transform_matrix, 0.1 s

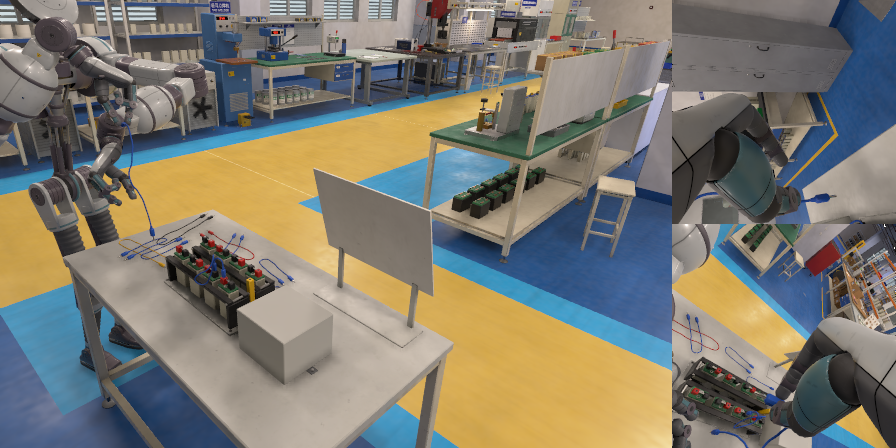R 654 -347 591, 24 -17 -96, 55 84 -1, 0, tips 22 42 154, 24 69 155, 9 56 79. L 623 -365 354, 76 -9 -65, 12 99 0, 17, tips 21 -32 153, 23 -84 155, 9 -55 93. Base. Camera 1662 -1358 920, -30 85 -44, 94 35 3
right matrix: -0.800 0.547 0.245 0.654 0.521 0.837 -0.166 -0.347 -0.296 -0.005 -0.955 0.591; gripper: 0.000; thumb: 0.022 0.042 0.154; index: 0.024 0.069 0.155; middle: 0.009 0.056 0.079
left matrix: -0.641 0.118 0.758 0.623 0.078 0.993 -0.089 -0.365 -0.763 0.002 -0.646 0.354; gripper: 0.017; thumb: 0.021 -0.032 0.153; index: 0.023 -0.084 0.155; middle: 0.009 -0.055 0.093
base: 0.000 0.000 0.000

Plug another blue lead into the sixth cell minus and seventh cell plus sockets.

right matrix: -0.800 0.547 0.245 0.655 0.521 0.837 -0.166 -0.347 -0.296 -0.005 -0.955 0.591; thumb: 0.024 0.057 0.150; index: 0.026 0.055 0.151
left matrix: -0.688 0.118 0.716 0.651 0.096 0.993 -0.072 -0.370 -0.719 0.018 -0.695 0.326; thumb: 0.022 -0.032 0.153
